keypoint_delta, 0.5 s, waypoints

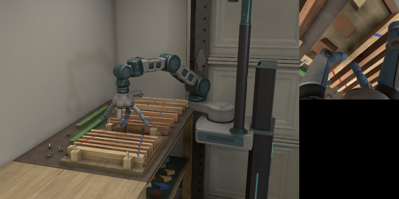R -135 560 1544, 0 100 0, -32 0 -95, 21, tips 0 -20 156, 118 0 142, 0 20 157, -119 0 142. Base. Camera 679, 0 27 96, 100 1 0

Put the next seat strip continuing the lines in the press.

R531492606510499507507501498t500498502i506500496m500501500r496500496 B500500500
